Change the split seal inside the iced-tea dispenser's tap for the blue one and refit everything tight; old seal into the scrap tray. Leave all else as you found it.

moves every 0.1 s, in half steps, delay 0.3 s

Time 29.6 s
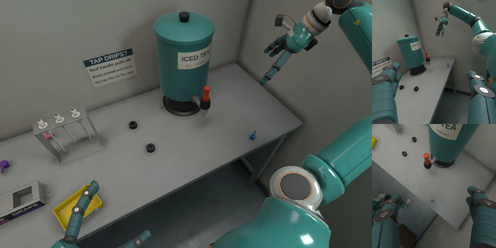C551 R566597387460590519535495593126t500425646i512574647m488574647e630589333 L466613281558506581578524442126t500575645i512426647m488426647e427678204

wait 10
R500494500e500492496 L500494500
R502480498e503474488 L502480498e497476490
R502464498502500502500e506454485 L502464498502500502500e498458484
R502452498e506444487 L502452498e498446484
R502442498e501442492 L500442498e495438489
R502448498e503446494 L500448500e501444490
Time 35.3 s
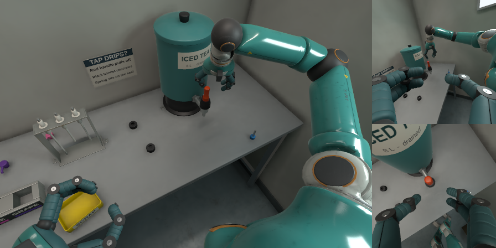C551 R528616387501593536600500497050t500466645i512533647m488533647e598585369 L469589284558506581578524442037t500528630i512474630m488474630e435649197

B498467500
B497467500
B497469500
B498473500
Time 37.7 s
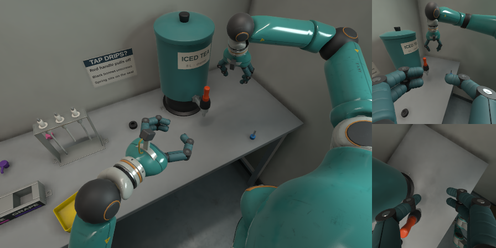C551 R548625407519593530585500448050t500466645i512533647m488533647e611580389 L498605333553524581582509444037t500528630i512474630m488474630e454645236

R500506500502512500500e496494500 L536550609490490501500
L538550607492492499500
L540552607494492499500
L540548605496490500500
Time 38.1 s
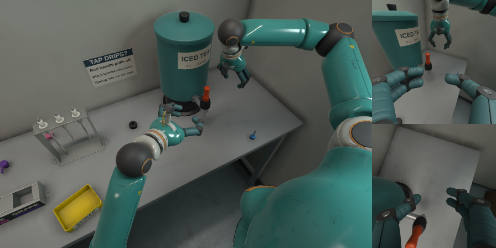C551 R548627407525593528574500433050t500466645i512533647m488533647e608578389 L505616356548531582586503449037t500528630i512474630m488474630e460645253

L537544595496492500500
L535536581498494500500
L527526559
L518518540
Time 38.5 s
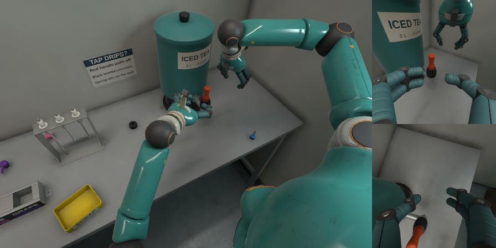C551 R548628407525593528574500433050t500466645i512533647m488533647e608578389 L514627379544534583588500453037t500528630i512474630m488474630e470644268

L508508519500498500500
L503502506
Le508506501
hold
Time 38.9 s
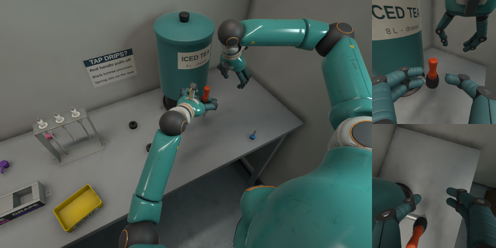C551 R548628407525593528574500433050t500466645i512533647m488533647e608578389 L518631388543534584589500454037t500528630i512474630m488474630e475643274

hold
hold
L507504513502500498500
L513510528
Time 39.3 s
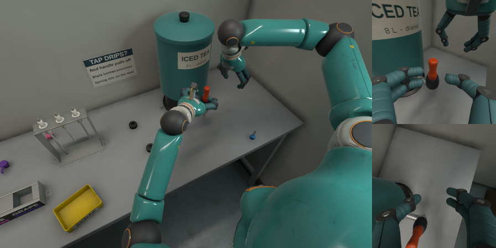C551 R548628407525593528574500433050t500466645i512533647m488533647e608578389 L518631388542535584589500455037t500528630i512474630m488474630e476643274

L516514534502500498500
L516514534504500496500t500496500i500504500m500504500
L515514530t500495500i500505500m500505500
L511512525502500498500
L508506515t500497500i500505500m500505500
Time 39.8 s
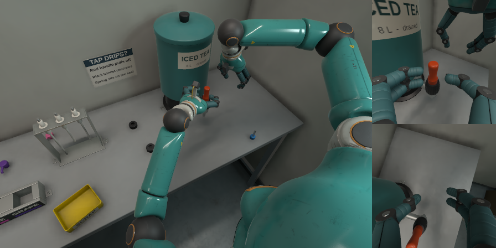C551 R548628407525593528574500433050t500466645i512533647m488533647e608578389 L520633393543533584589500455037t500528630i512474630m488474630e479643277

Lt500498500i500505500m500505500
Lt500498500i500505500m500505500
Lt500497500i500502500m500505500
L500500500t500496500i500499500m500505500
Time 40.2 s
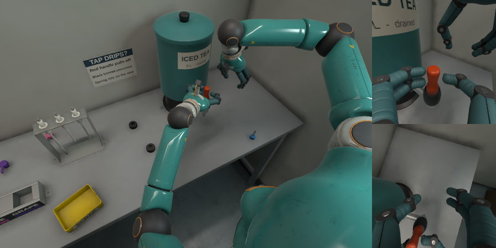C551 R548628407525593528574500433050t500466645i512533647m488533647e608578389 L523635398543530585589499455028t500523630i512479630m488479630e482642280

Lt500496500m500505500
Lt500496500m500499500
Lt500496500m500499500
Lt500496500
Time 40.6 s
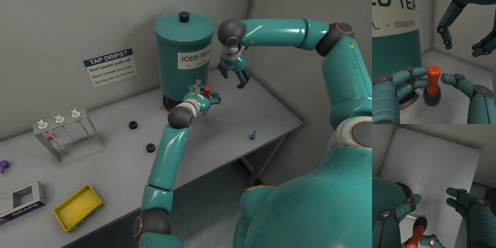C551 R548628407525593528574500433050t500466645i512533647m488533647e608578389 L523635398543530585589499455020t500520630i512481631m488484631e482642280

Lt500496500
L500498500t500496497i500505498m500506498
L500492500t500492494i500510496m500510495
L498484502t500488491i500513494m500514493
L500476500t500487491i500512494m500513493
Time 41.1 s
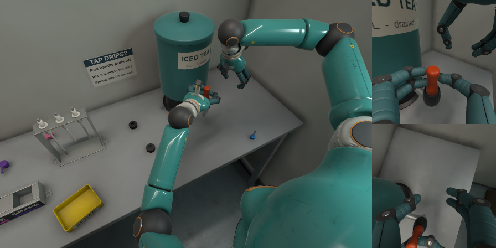C551 R548628407525593528574500433050t500466645i512533647m488533647e608578389 L523635398543531585589499455017t500515630i512480631m488483631e482642280

L500466498t500486490i500512494m500514492
L498468496t500485490i500513493m500515492
R498502500 L499466494t500484489i500515492m500517491
R486504496500508500500e484492500 L504476482500502500500
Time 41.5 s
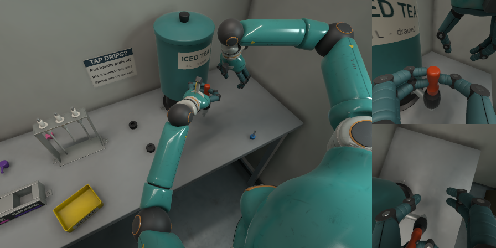C551 R548627407525593528574500433050t500466645i512533647m488533647e608578389 L523630398543530585589499455014t500514629i512482630m488484630e481640281

R473506491500520500500e464488502 L512496465500506500500e494518481
R455508485500530500500e443486502 L520518444500512500500e492536467
R444514481500538502500e430486500 L526536429500514500500
R436510481500544502500e424482495 L529548425502516500500
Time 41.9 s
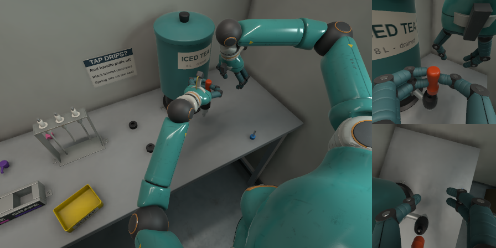C551 R545628406527593526570500428050t500466645i512533647m488533647e604577389 L524625394545530584588499453014t500514629i512483630m488484631e480639280

R436512481500546502500e423482491 L528566429500516500500
R438514481500542502500e426496492 L522582446500512500500
R444510483500538502500e437504491 L518590466500508500500
R459510487500528502500e455506493 L512602481500506500500
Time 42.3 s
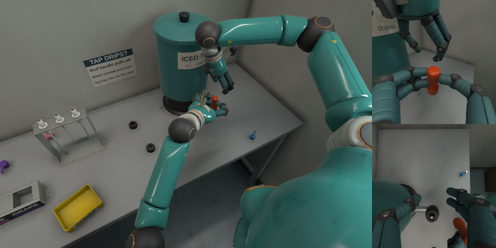C551 R534631402532593517548500412050t500466645i512533647m488533647e592574389 L529634380553530580583500445013t500514629i512483630m488484631e478647272

R473504491500520502500e473498493 L507602493
R489504495e484498496 L504602500
Re496496498 L504596502
R500500500 L504578502
